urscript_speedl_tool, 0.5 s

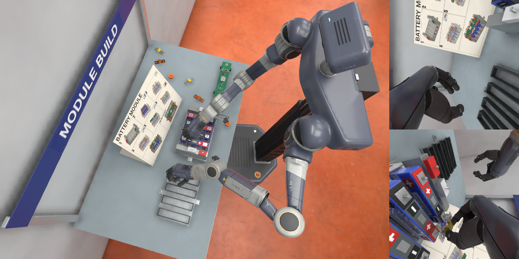R 12 1104 375, -61 77 17, -27 0 -96, 4, tips 15 32 124, 16 59 126, 7 44 64, -10 42 57, -22 41 52. L -29 1073 133, -36 80 -48, 80 0 -60, 29, tips 15 -25 124, 23 -68 125, 6 -69 125, -10 -40 66, -22 -39 60. Base. Camera 1244, 5 94 33, 100 -5 0

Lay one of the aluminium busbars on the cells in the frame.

speedl(in_tool([0.015, 0.002, 0.019, -0.02, 0.00, -0.03]), a=5) # right
rq_move(255) # right
set_thumb([0.000, 0.000, 0.000]) # right
set_index([0.000, 0.000, 0.000]) # right
set_middle([0.000, 0.000, 0.000]) # right
set_ring([0.000, 0.000, 0.000]) # right
set_little([0.000, 0.000, 0.000]) # right
speedl(in_tool([0.000, 0.000, 0.000, 0.00, 0.00, 0.00]), a=5) # left
rq_move(177) # left
set_thumb([0.000, 0.000, 0.000]) # left
set_index([0.000, 0.000, 0.000]) # left
set_middle([0.000, 0.000, 0.000]) # left
set_ring([0.000, 0.000, 0.000]) # left
set_little([0.000, 0.000, 0.000]) # left
set_base([0.000, 0.000, 0.000])
